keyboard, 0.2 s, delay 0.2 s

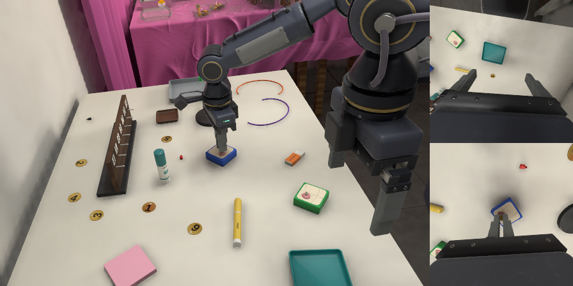R -28 547 727, 0 100 0, -32 0 95, 7. L 153 329 327, 0 100 0, 14 0 -99, 110. Base. Camera 598, -5 59 80, 100 8 0

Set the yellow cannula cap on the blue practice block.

R> d1 f1 e9 x2
